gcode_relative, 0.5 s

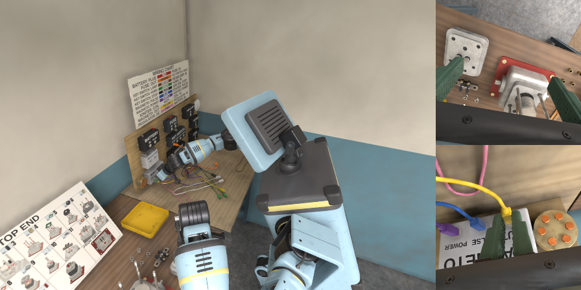R 756 -147 54, 64 -6 -77, 10 99 1, 11. L 339 336 229, 0 0 -100, -1 100 0, 110. Base. Camera 194 680 870, 22 -83 -52, -96 -28 4

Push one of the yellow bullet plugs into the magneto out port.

T1 G91 G1 X13.7 Y-1.2 Z0.1 A0.0 B-0.5 C0.1 S0.5
M100 (base) -0.3 0.0 0.0
